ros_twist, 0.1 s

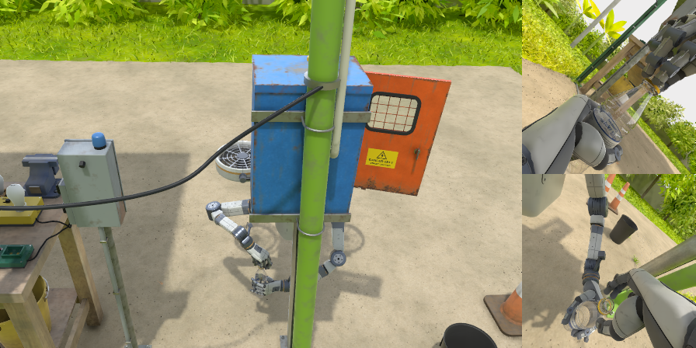R 275 -209 415, 1 1 -100, 33 94 2, 42, tips 15 19 124, 24 75 125, 6 75 125, -10 40 66, -22 39 60. L 263 -238 300, -56 -83 1, -82 55 -14, 24, tips 15 -16 123, 21 -62 124, 4 -49 124, -13 -55 120, -28 -89 109. Camera 1777 -324 2029, -82 5 -57, 4 100 3

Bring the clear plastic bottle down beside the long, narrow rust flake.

right_twist: {linear: {x: 0.000, y: 0.000, z: 0.000}, angular: {x: 0.00, y: 0.00, z: 0.00}}
right_gripper: {position: 0.035}
right_thumb: {thumb_x: 0.001, thumb_y: 0.020, thumb_z: 0.000}
right_index: {index_x: 0.000, index_y: -0.034, index_z: 0.001}
right_middle: {middle_x: 0.000, middle_y: -0.035, middle_z: 0.000}
right_ring: {ring_x: 0.000, ring_y: 0.000, ring_z: 0.000}
right_little: {little_x: 0.000, little_y: 0.000, little_z: 0.000}
left_twist: {linear: {x: 0.000, y: 0.000, z: 0.000}, angular: {x: 0.00, y: 0.00, z: 0.00}}
left_gripper: {position: 0.010}
left_thumb: {thumb_x: 0.000, thumb_y: 0.000, thumb_z: 0.000}
left_index: {index_x: 0.000, index_y: 0.000, index_z: 0.000}
left_middle: {middle_x: 0.000, middle_y: 0.000, middle_z: 0.000}
left_ring: {ring_x: 0.000, ring_y: 0.000, ring_z: 0.000}
left_little: {little_x: 0.000, little_y: 0.000, little_z: 0.000}
